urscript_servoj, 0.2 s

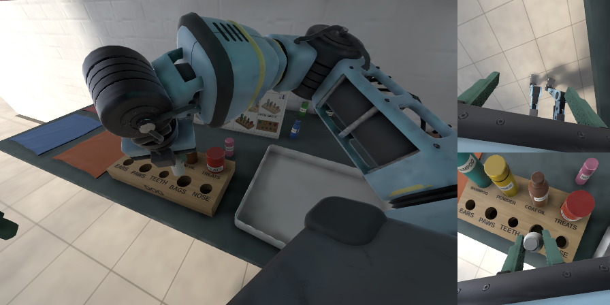R joints 145 25 -92 114 -97 99 -70, 504 -98 156, 44 -19 -88, -39 -92 0, 29. L joints 152 46 -97 109 -68 97 -117, 472 215 180, 0 0 -100, 0 -100 0, 110. Torso joints 294. Base. Head -35 41. Camera 216 -48 403, 61 -44 -66, -58 -81 0
servoj([2.5261, 0.4373, -1.6124, 1.9940, -1.6912, 1.7202, -1.2265]) # right
rq_move(188) # right
servoj([2.6488, 0.8053, -1.6895, 1.8956, -1.1824, 1.6844, -2.0485]) # left
rq_move(0) # left
set_torso([0.294])
set_base([0.000, 0.000, 0.0000])
set_head([-0.6191, 0.7214])

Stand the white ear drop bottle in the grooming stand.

servoj([2.4927, 0.3416, -1.6338, 1.8417, -1.7397, 1.6839, -1.2818]) # right
rq_move(196) # right
servoj([2.6477, 0.8063, -1.6898, 1.8964, -1.1830, 1.6829, -2.0490]) # left
set_base([0.000, 0.000, -0.0001])
set_head([-0.6171, 0.7211])
